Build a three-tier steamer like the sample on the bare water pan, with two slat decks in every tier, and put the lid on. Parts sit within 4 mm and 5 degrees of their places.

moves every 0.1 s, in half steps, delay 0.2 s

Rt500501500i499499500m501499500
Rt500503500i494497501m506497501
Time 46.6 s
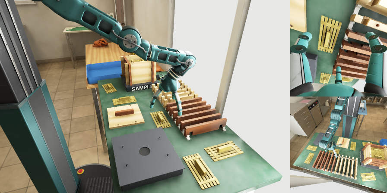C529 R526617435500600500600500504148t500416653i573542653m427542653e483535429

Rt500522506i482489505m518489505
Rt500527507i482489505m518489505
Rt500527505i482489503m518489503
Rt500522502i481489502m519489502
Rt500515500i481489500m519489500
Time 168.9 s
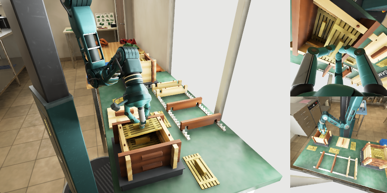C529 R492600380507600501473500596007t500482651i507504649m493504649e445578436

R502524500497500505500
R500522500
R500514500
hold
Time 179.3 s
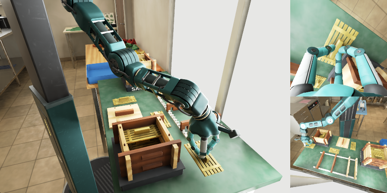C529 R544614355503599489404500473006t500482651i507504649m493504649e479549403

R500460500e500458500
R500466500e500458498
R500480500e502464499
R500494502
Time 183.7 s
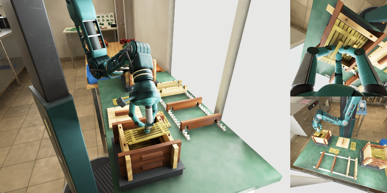C529 R497592365500599488474511596006t500482651i507504648m493504649e451564431

R500512500498502500500
R500524498496502499500
R499524498
R496516499
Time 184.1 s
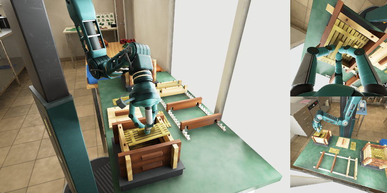C529 R497594364500599488475512596006t500482651i507504648m493504649e450564432

R496514499
R498518500
R502522499499500506500
R506524500498500510500
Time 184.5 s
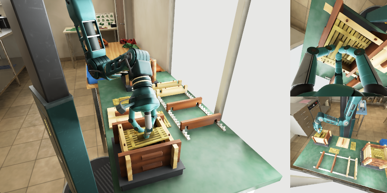C529 R496597364500599487475513596006t500482651i507504648m493504649e449565433

R509524498495500511500
R507524498496500509500
R502522499499500506500
R500520500
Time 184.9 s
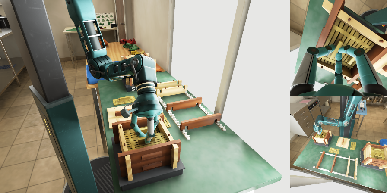C529 R497603364494599485474513596006t500482651i507504648m493504649e450565433

R500514500
hold
hold
Rt500490500i507504499m493504499
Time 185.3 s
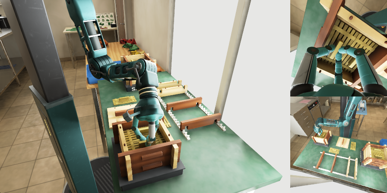C529 R498606364492598485474513596006t500481651i507504648m493504649e450564434

Rt500486499
Ri507504499m493504499
Rt500491500i511506502m489506502
Rt500499502i505503503m495503503
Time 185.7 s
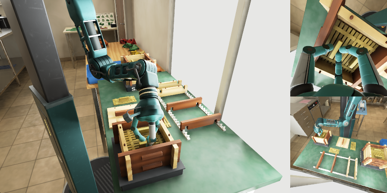C529 R498607363492598485474513596019t500473650i511506647m489507647e450565434

Rt500505503i502501503m498501503
Rt500508503
Ri498499501m502499501
Ri499499501m501499501
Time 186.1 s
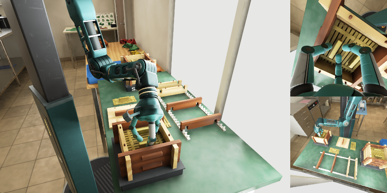C529 R497607364492598484474513596028t500473652i517510650m482510650e450565434

Ri499499502m501499502
hold
hold
hold
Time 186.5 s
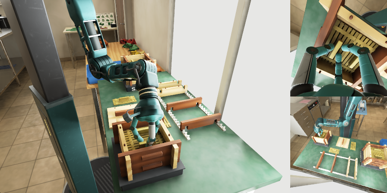C529 R498607364492598485474513596023t500477653i516509652m484509652e450565434

R500474500
R502446507
R511440536507500498500
R523450570514500493500
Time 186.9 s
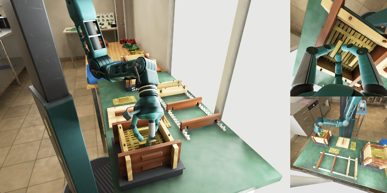C529 R498603364492598484474513596023t500477653i516509652m484509652e450564433

R533464597516500494500
R539478613514500493500
R541490622512500495500
R541500624511500497500
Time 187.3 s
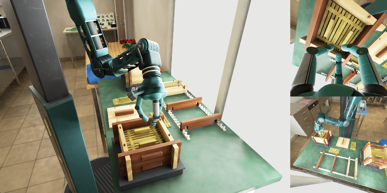C529 R503593380496600493474506596022t500477653i516509652m484509652e452564435

R541508624509500498500
R541514622507500498500
R539520621
R537524621
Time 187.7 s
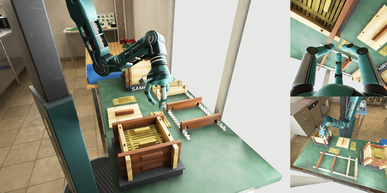C529 R512593407499600499474501597022t500477653i516509652m484509652e452565443

R537526621502498500500
R537526621
R535528620
R535530620
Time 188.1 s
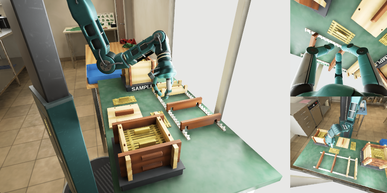C529 R520599433500600499474500596022t500477653i516509652m484509652e454565450

R536532619
R536532619
R536532617
R534532616
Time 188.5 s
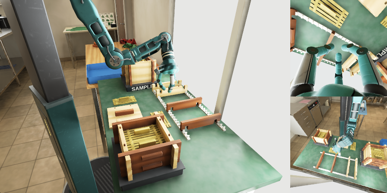C529 R528605459500600499473500596022t500477653i516509652m484509652e461563458

R532530609502498499500
R528528600
R525526589
R521520571
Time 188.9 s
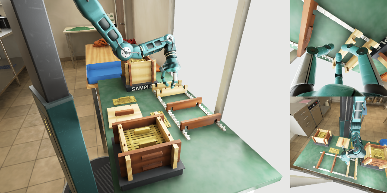C529 R535611481500600500473500596022t500477653i516509652m484509652e471557470

R512512540
R503504513
R500500500500500500500
hold
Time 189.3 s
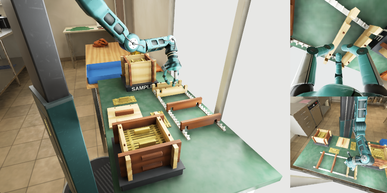C529 R539616496500600500473500596022t500477653i516509652m484509652e478549480

hold
hold
Rt500497500
Rt500496499
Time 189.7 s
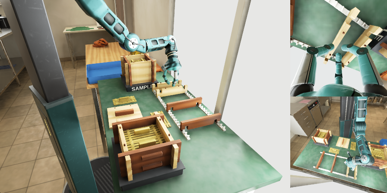C529 R539616496500600500473500596022t500477653i516509652m484509652e478548480

Rt500496499
hold
hold
hold
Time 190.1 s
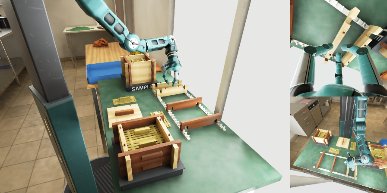C529 R539616496500600500473500596025t500473653i516509652m484509652e478549480

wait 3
R499512498
R499526498500498500500
R500530500
R502528500
R502520500
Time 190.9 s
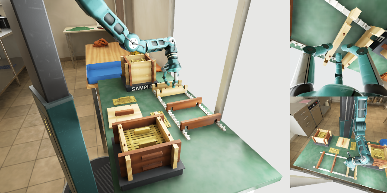C529 R539619496500600500472500596025t500473652i516509652m484509652e479548480

R500512500
R500506500
hold
hold
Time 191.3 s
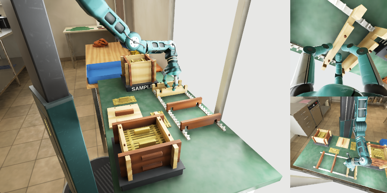C529 R539623496500600500472500596025t500473652i516509652m484509652e480547480

hold
Rt500512501i485492492m514492493
Rt500522493i484491491m516491491
Rt500528484i485491491m515491491
Rt500529482i485492489m515492489
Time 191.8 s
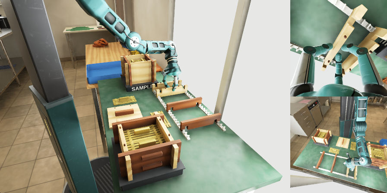C529 R539624496500600500472500596020t500475653i513508651m487508651e480547481

hold
hold
Rt500528485
hold
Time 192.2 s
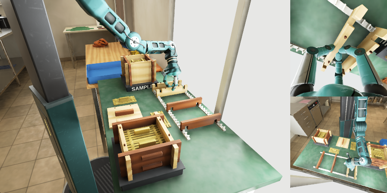C529 R539624496500600500472500596008t500480652i507504648m493504648e480547481

hold
R500478500
R499456496500504498500
R501450473507524489500
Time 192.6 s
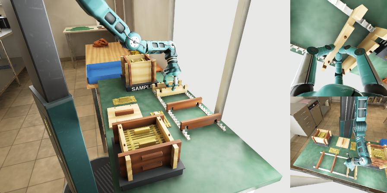C529 R539623496500600500472500596008t500479652i507504648m493504648e480547481

R501454447513544481500
R502460426520562472500
R505466415527572468500
R508476413531576467500
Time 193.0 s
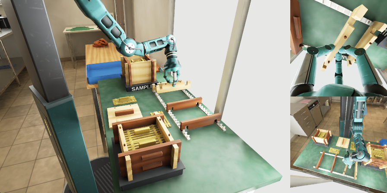C529 R540613489511599506494495600008t500479652i507504648m493504648e475553474

R509486418534578465500
R505494423537578468500
R503496431540578473500
R499496438540580479500
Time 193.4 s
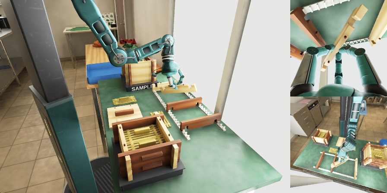C529 R542608472538591513539471587008t500479652i507504648m493504648e464561461

R496496443543580484500
R491498448544580489500
R486498451545580495500
R482502450547578502500
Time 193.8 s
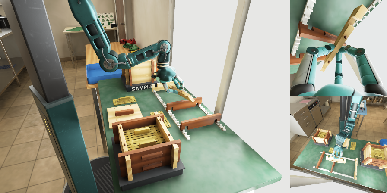C529 R542607457562578508573439531008t500479652i507504648m493504648e456565454

R480504448548578506500
R480506441545580509500
R481504437545580511500
R480496433544580513500
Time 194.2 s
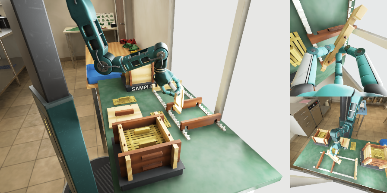C529 R539607447563578499574439471008t500479652i507504648m493504648e451566449

R479486427542582515500
R478476424539582516500
R477466422540582514500
R474454417538582514500
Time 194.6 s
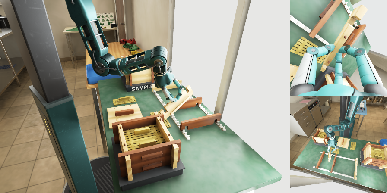C529 R534607432551585490543464417008t500479652i507504648m493504648e451566444

R471442410537584516500
R468436405535584517500
R465434402530582518500
R463438402526580521500
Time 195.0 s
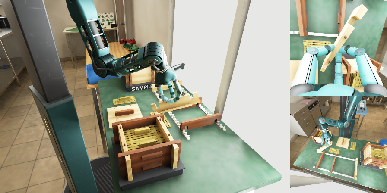C529 R527595411532594490479497402008t500479652i507504648m493504648e454564436

R461446401521580522500
R462464406515578520500
R463488412512574518500
R469516426510564517500
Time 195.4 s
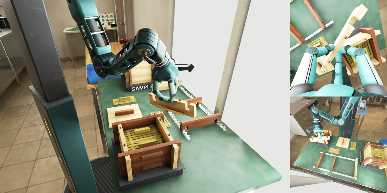C529 R519583390513599495426506433008t500479652i507504648m493504648e458559424

R477534443507552514500
R488526468502530507500
R496510491500510502500
hold
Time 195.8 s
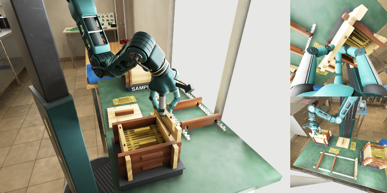C529 R512587375500600500404500471008t500479652i507504648m493504648e458557417

hold
hold
hold
R500506500499500498500
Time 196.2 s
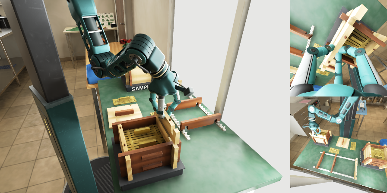C529 R512587375500600500404500473008t500479652i507504648m493504648e458557417

R500510500
R500512502499502498500
R500512502
R500512500
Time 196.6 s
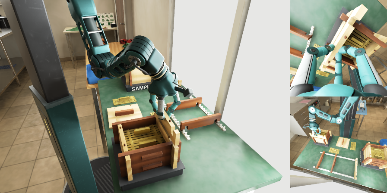C529 R512589375501600499404501473008t500479652i507504648m493504648e457557418

R500514500
hold
hold
Rt500510495i503502500m497502500
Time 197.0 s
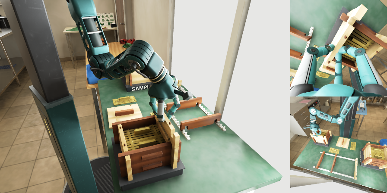C529 R512591375502600499404501473008t500479652i507504648m493504648e456558419

Rt500488499i507504499m493504499
Rt500487499i507504499m493504499
Rt500486499i507504499m493504499
R500500500t500496500i508504502m492504502
Rt500504501i503502504m497502504
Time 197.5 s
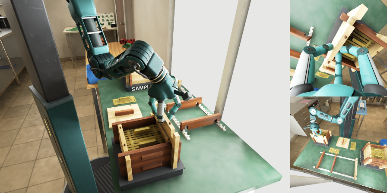C529 R512591375502600499404501473020t500472651i512507647m488507647e456558419

Rt500507502i498499503m501499503
Rt500505501i497498502m503498502
Ri498499502m502499502
Ri500500502m500500502
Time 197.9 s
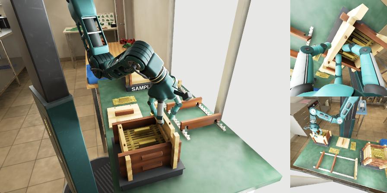C529 R512592375502600499404501473030t500470652i517510650m483510650e456558419

hold
Ri500500501
R500496500
R500480500
R501460504502498500500
